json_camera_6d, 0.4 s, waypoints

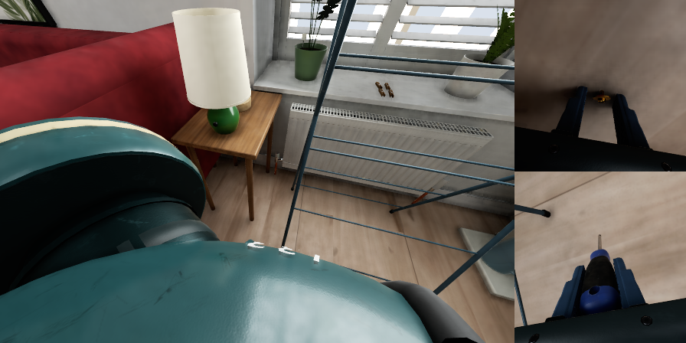R 437 531 513, 47 61 64, -34 80 -50, 32. L -347 521 779, 1 71 71, 99 -10 8, 32. Base. Head 42 48. Camera 942, 0 -67 -74
{"right": {"position": [0.437, 0.531, 0.513], "rotation": [0.814, -0.013, -0.580, -0.343, 0.795, -0.500], "gripper": 0.032}, "left": {"position": [-0.347, 0.521, 0.779], "rotation": [-0.130, -0.699, 0.703, 0.991, -0.099, 0.085], "gripper": 0.032}, "base": [0.000, 0.000, 0.000], "head": [0.733, 0.839]}

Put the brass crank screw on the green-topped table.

{"right": {"position": [0.437, 0.531, 0.513], "rotation": [0.814, -0.013, -0.581, -0.343, 0.796, -0.499], "gripper": 0.000}, "left": {"position": [-0.347, 0.522, 0.781], "rotation": [-0.125, -0.699, 0.704, 0.992, -0.095, 0.081], "gripper": 0.032}, "base": [0.000, 0.000, 0.000], "head": [0.730, 0.838]}
